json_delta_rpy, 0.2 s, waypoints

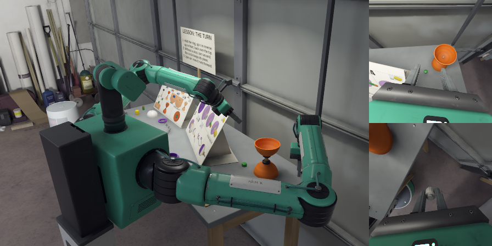R 596 -406 134, -1 -1 -100, 48 -88 1, 24. L 603 -70 274, 61 -29 -74, -49 -87 -6, 52. Base. Camera -428 -896 871, 60 68 -42, 73 -68 -7

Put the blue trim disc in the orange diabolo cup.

{"right": {"position": {"x": -0.2, "y": -0.2, "z": 0.5}, "rotation": {"roll": 0.1, "pitch": 0.3, "yaw": 0.9}, "grip": 0.14}, "left": {"position": {"x": -28.5, "y": 147.5, "z": 43.7}, "rotation": {"roll": -0.4, "pitch": 4.2, "yaw": 11.1}}, "base": {"forward": 0.5, "left": 0.8, "turn_left": 0.0}}
